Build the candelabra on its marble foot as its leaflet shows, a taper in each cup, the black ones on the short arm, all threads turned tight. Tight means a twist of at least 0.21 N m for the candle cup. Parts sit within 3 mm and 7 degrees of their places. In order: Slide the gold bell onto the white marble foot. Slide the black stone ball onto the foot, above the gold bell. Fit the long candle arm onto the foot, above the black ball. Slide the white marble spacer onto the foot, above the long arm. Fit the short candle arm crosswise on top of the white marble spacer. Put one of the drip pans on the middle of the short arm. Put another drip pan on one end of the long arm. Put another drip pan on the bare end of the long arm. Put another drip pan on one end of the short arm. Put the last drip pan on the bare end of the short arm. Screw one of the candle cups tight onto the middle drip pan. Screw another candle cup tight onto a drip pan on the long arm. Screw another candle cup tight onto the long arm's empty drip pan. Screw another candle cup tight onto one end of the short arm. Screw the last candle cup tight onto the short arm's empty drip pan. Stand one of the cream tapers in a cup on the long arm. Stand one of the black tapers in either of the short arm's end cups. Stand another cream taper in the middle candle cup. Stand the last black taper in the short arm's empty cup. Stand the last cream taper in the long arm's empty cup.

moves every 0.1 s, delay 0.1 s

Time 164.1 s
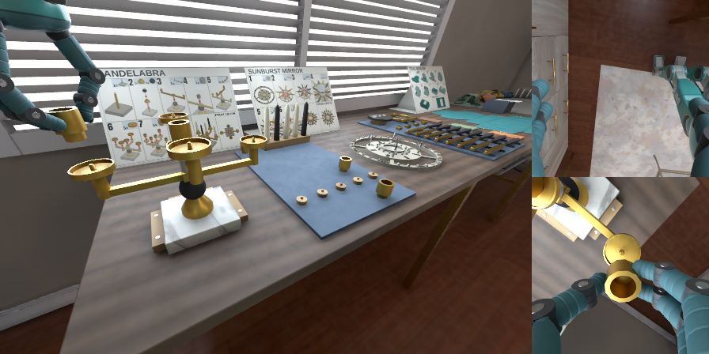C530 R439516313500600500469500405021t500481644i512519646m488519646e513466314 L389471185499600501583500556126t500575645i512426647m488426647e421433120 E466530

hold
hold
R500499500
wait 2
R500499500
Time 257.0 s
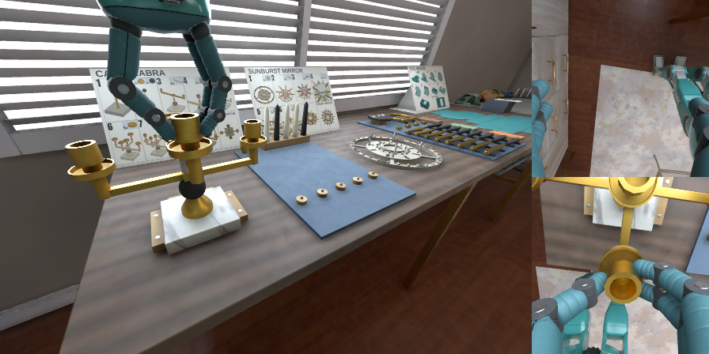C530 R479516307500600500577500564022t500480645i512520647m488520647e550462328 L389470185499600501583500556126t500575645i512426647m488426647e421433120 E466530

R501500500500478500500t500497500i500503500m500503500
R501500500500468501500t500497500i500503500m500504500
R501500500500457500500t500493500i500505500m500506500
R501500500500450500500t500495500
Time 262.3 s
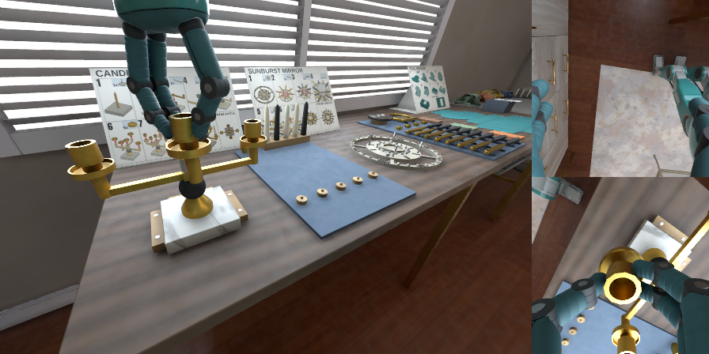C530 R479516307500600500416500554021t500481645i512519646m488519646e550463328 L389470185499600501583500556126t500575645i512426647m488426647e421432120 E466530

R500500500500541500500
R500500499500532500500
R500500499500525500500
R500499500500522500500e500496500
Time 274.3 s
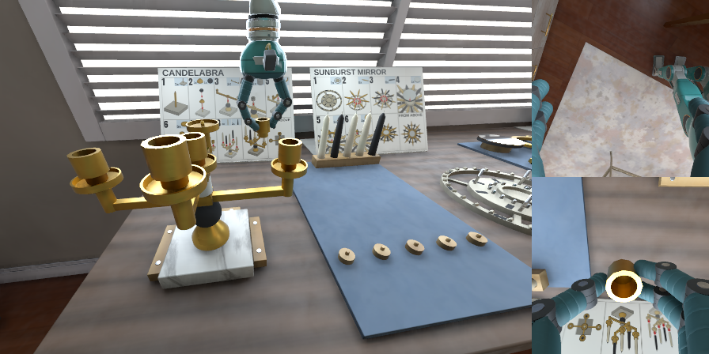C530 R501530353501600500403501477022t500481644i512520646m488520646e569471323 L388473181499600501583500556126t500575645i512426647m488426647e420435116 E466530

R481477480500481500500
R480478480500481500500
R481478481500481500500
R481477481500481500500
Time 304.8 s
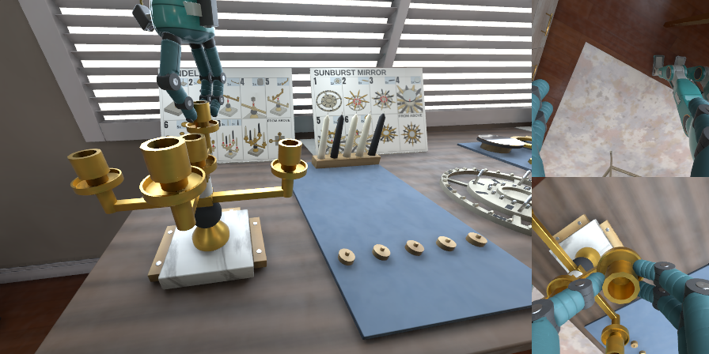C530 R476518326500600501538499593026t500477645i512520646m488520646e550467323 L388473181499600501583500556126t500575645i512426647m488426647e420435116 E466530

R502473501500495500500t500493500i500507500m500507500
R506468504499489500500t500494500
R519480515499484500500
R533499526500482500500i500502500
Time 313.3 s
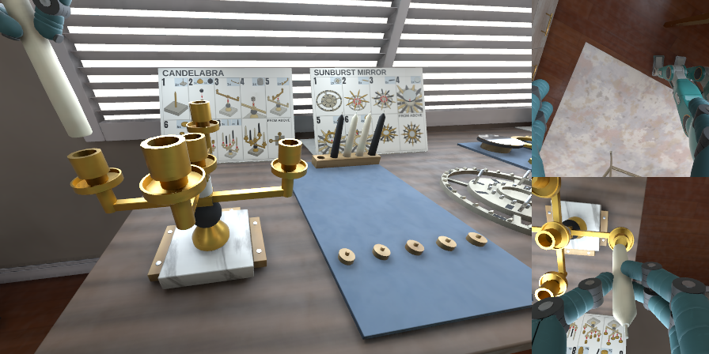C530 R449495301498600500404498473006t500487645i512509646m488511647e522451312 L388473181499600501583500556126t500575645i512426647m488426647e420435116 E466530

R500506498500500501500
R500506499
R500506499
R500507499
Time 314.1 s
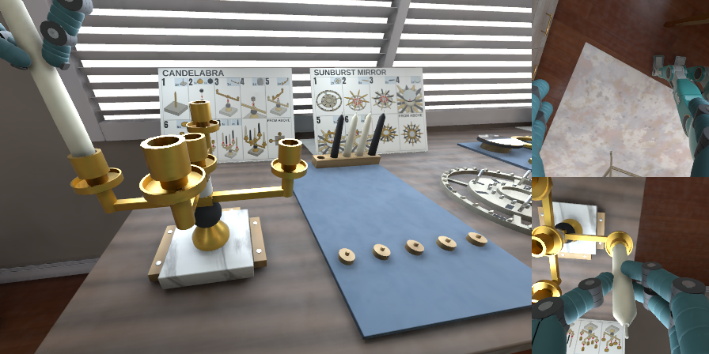C530 R449501300497600500404497473006t500487645i512509646m488511647e523454314 L388473181499600501583500556126t500575645i512426647m488426647e420435116 E466530

R500512500
R500510500t500515494i500491497m500485494
hold
R500502500
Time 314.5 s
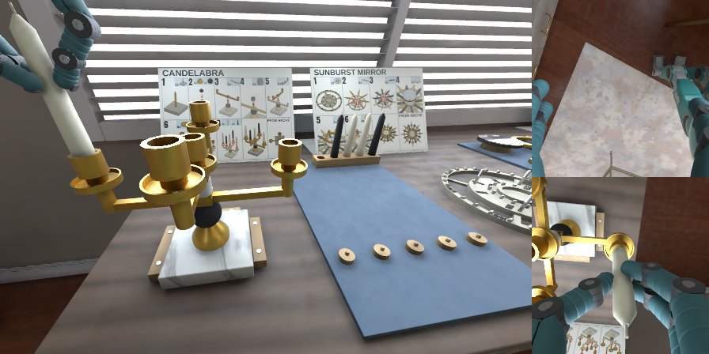C530 R449506300497600500404497473006t500487645i512509646m488511647e523457314 L388473181499600501583500556126t500575645i512426647m488426647e420435116 E466530

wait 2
Rt500510496i500493497m500489495
Rt500503499i500498499m500497499
Rt500499500i500501500m500501500
Rt500498500i500502500m500502500
Rt500497500i500503500m500503500
Rt500496500i500505500m500505500
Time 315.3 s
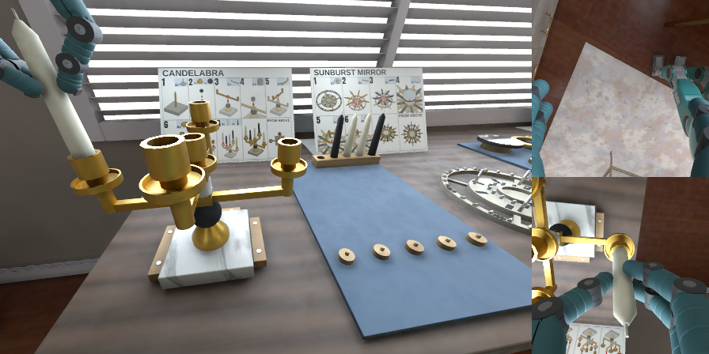C530 R449506300497600500404497473009t500485645i512510647m488513647e523457314 L388473181499600501583500556126t500575645i512426647m488426647e420435116 E466530

Rt500491500i500512500m500510500
Rt500493500i500510500m500507500
Rt500496500i500507500
Ri500502500
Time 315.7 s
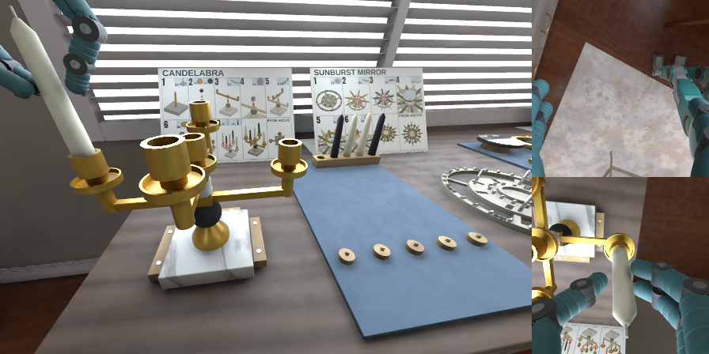C530 R449507300497600500404497473025t500478645i512519647m488521647e523457314 L388473181499600501583500556126t500575645i512426647m488426647e420435116 E466530

hold
R500498500
R500495500
R500489500
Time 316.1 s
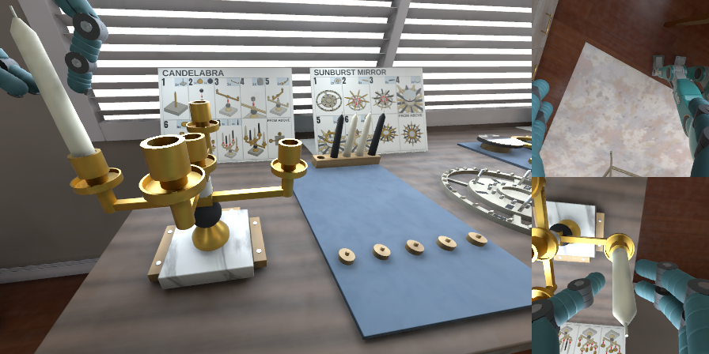C530 R449506300497600500404497473028t500477646i512522647m488522647e523457314 L388473181499600501583500556126t500575645i512426647m488426647e420435116 E466530

R500484500
R500477500e500484497
R500471500
R500469500
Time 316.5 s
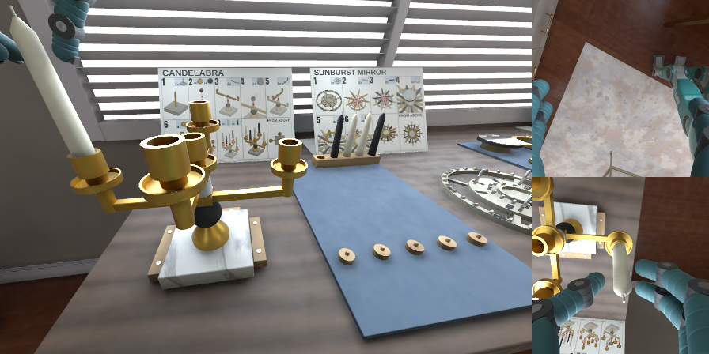C530 R449498300497600500404497473028t500477646i512522647m488522647e523453313 L388473181499600501583500556126t500575645i512426647m488426647e420435116 E466530

R502472502500501500500
R512481510500506500500
R524493519500510500500
R534504526500512500500
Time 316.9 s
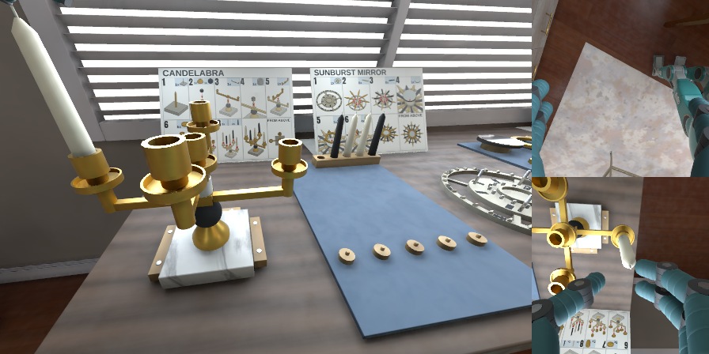C530 R452488303497600500402497479028t500477646i512522647m488522647e524447313 L388473181499600501583500556126t500575645i512426647m488426647e420435116 E466530

R540511531500513500500
R542513532500513499500e544505514
R541513532500513499500e543504510
R541514532499513499500e543506508
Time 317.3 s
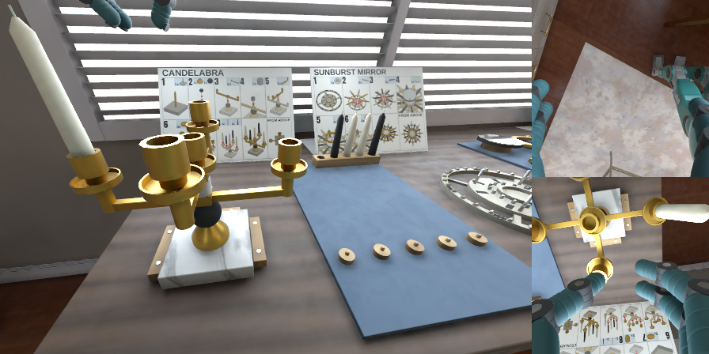C530 R470492316497600501400497498028t500477646i512522647m488522647e541449319 L388473181499600501583500556126t500575645i512426647m488426647e420435116 E466530

R541514532499513500500
R542515532500513499500
R541512532500512499500
R541513531500512499500
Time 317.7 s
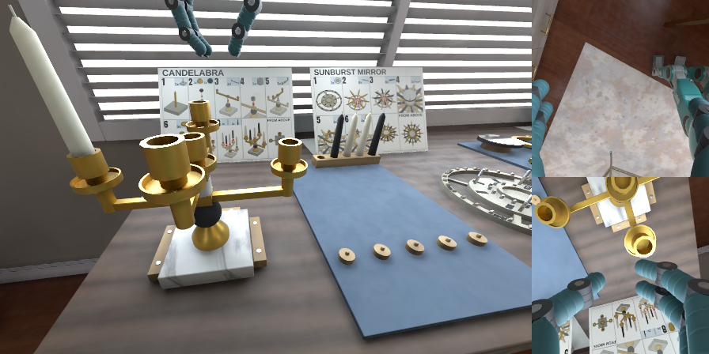C530 R488498330498600501402498517028t500477646i512522647m488522647e560452322 L388473181499600501583500556126t500575645i512426647m488426647e420435116 E466530

R541513531500513500500
R541514532500513500500
R541514533500513499500e531501493
R541514532500513499500
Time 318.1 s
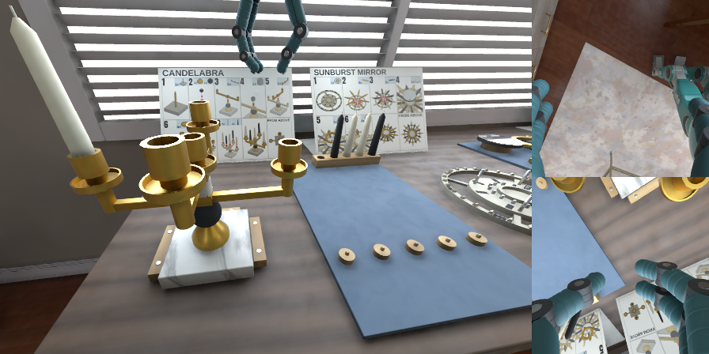C530 R506504343498600501407498536028t500477646i512522647m488522647e576455321 L388473181499600501583500556126t500575645i512426647m488426647e420435116 E466530

R541512531500513500500
R541514532500513500500
R541513533500513500500
R541514532500513499500
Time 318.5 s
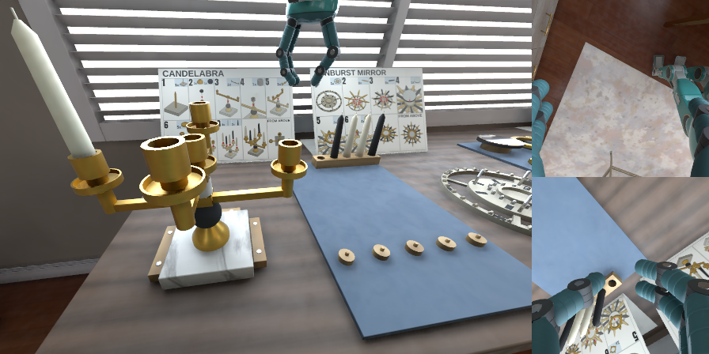C530 R524510357499600500416499554028t500477646i512522647m488522647e587456318 L388473181499600501583500556126t500575645i512426647m488426647e420435116 E466530

R541514531500513499500
R542514532500513499500
R541514532500513500500e506502498
R537517529501512500500
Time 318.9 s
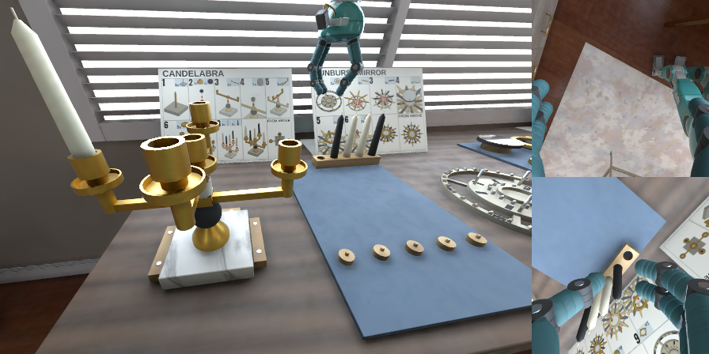C530 R543516371500600500428500569028t500477646i512522647m488522647e592459316 L388473181499600501583500556126t500575645i512426647m488426647e420435116 E466530

R531520524501511499500
R520519516500509499500
R509516508500505500500
R503509502
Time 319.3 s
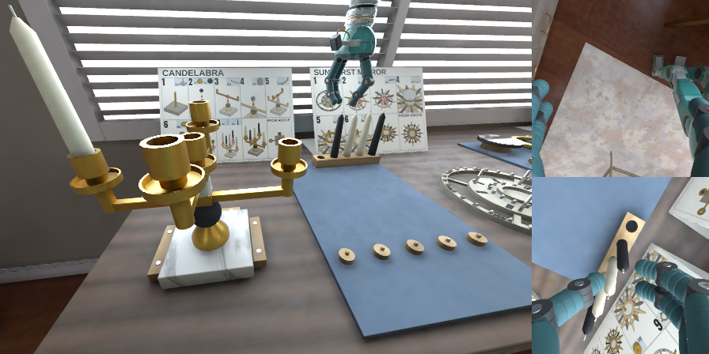C530 R554524380500600500439500579028t500477646i512522647m488522647e592461316 L388473181499600501583500556126t500575645i512426647m488426647e420435116 E466530

hold
hold
hold
R500506500500501500500
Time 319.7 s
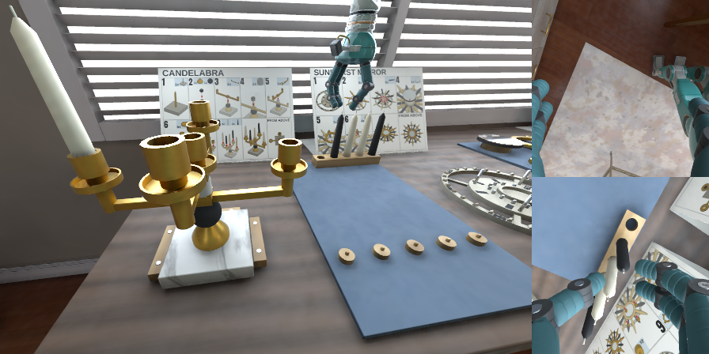C530 R555525380500600500439500580028t500477646i512522647m488522647e593462316 L388473181499600501583500556126t500575645i512426647m488426647e420435116 E466530

R500513501
R499523501
R499529500
R500530500
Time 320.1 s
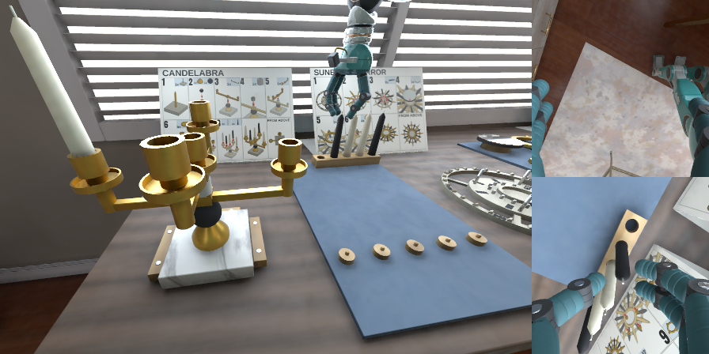C530 R555532380500600500440500580028t500477646i512522647m488522647e592464317 L388473181499600501583500556126t500575645i512426647m488426647e420435116 E466530

R500526500
R500521500
R500515500
R500508500
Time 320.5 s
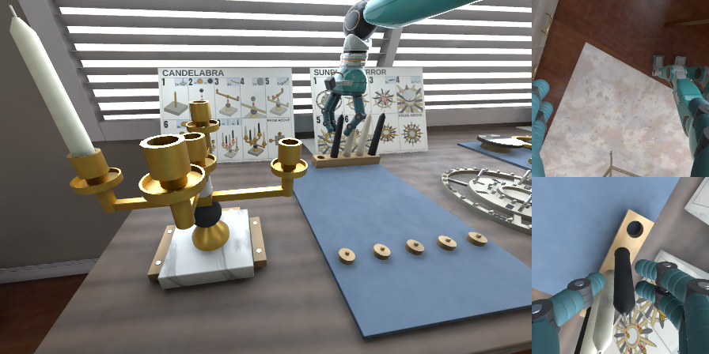C530 R555543380500600500440500580028t500477646i512522647m488522647e591469317 L388473181499600501583500556126t500575645i512426647m488426647e420435116 E466530

hold
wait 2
Rt500505500i500495500m500494500
hold
Rt500505500i500495500m500494500
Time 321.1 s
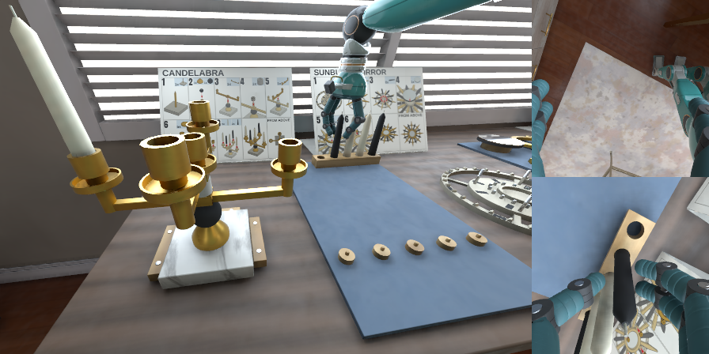C530 R555544380500600500440500580026t500478645i512521647m488521647e591470317 L388473181499600501583500556126t500575645i512426647m488426647e420435116 E466530

Rt500505500i500495500m500494500
Rt500505500i500495500m500494500
Rt500505500i500495500m500494500
Rt500505500i500495500m500494499
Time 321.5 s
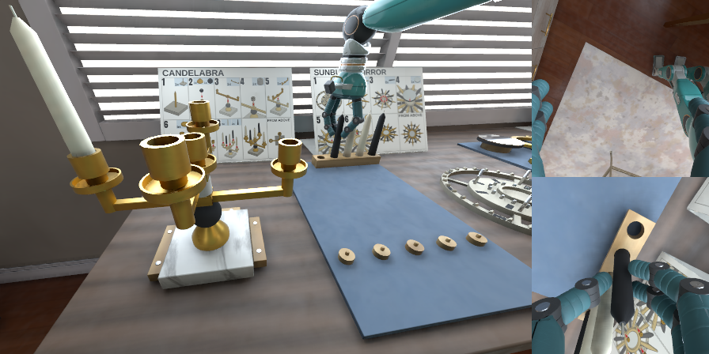C530 R555544380500600500440500580013t500484646i512515647m488514647e591470317 L388473181499600501583500556126t500575645i512426647m488426647e420435116 E466530

Rt500500499i500495500m500499499
Ri500494500
Rt500507497i500496498m500493497
Rt500514495i500494496m500489496
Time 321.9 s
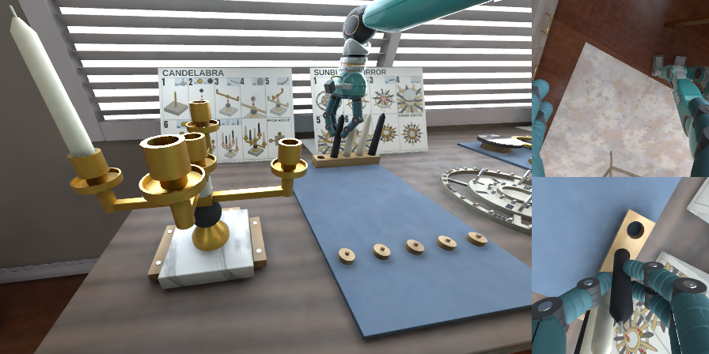C530 R555544380500600500440500580010t500484646i512510647m488513647e591470317 L388473181499600501583500556126t500575645i512426647m488426647e420435116 E466530

Rt500515495
R500496500t500513495i500493496
R500489500i500492497m500489496
R499482500500499500500
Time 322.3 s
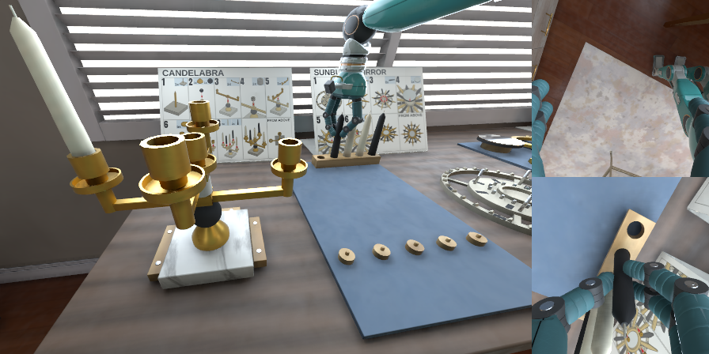C530 R555544380500600500440500580007t500487645i512511646m488512647e591470317 L388473181499600501583500556126t500575645i512426647m488426647e420435116 E466530

R498476499500497500500e501486499
R492473489500493500500
R482474474500487500500
R474477464500484499500
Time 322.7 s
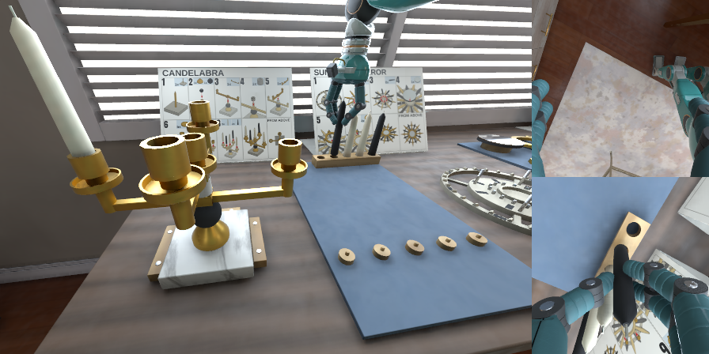C530 R553534379500600501436499577007t500487645i512511646m488512647e593464316 L388473181499600501583500556126t500575645i512426647m488426647e420435116 E466530

R471476461500483500500i500491496m500488495
R470476460499483500500t500513494i500490496m500487495
R470476459499482500500t500515493i500489495m500486494
R470476459499482500500t500516493i500488495m500485494
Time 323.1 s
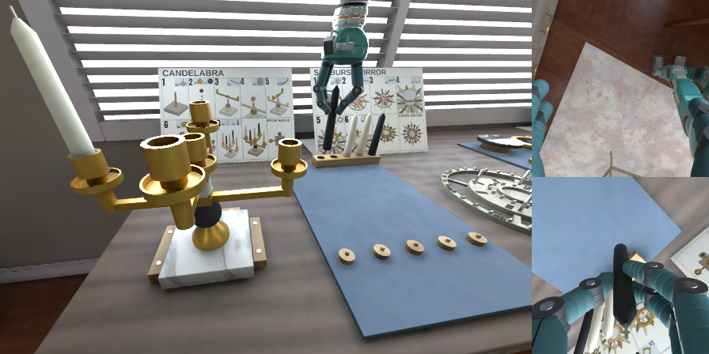C530 R541524362500600501419500558007t500487645i512510646m488512647e597459314 L388473181499600501583500556126t500575645i512426647m488426647e420435116 E466530

R471476460499483500500
R470476460499483500500e492489502
R470476459499483500500t500513494i500491496m500487495
R470475459500483500500t500515494i500489496m500486495
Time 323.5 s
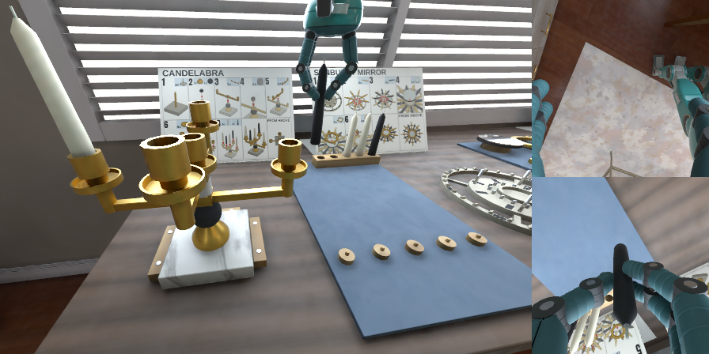C530 R528513345500600501406500535006t500487645i512510646m488511647e595455314 L388473181499600501583500556126t500575645i512426647m488426647e420435116 E466530

R470477460499483500500t500513494i500490496m500487495
R470476460499482500500t500511496i500492497m500489496
R470476460499482500500
R470476460500483500500
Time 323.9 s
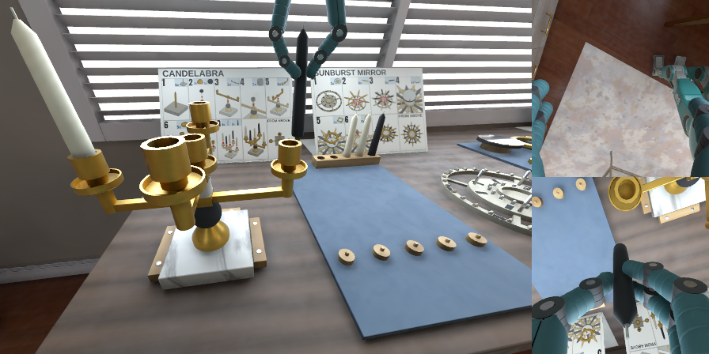C530 R515503327500600500400500509006t500487645i512510646m488511647e588453317 L388473181499600501583500556126t500575645i512426647m488426647e420435116 E466530

R470476459500483500500
R470476459500483500500e464487505
R471476460499483500500
R470476460499483500500
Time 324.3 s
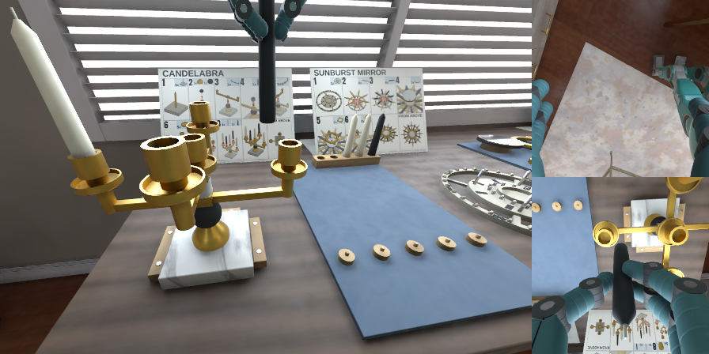C530 R501493309500600501401500483007t500487646i512510646m488511647e573449320 L388473181499600501583500556126t500575645i512426647m488426647e420435116 E466530

R470477460499482500500
R472481461500483500500
R474488464500483500500
R479498472500486500500
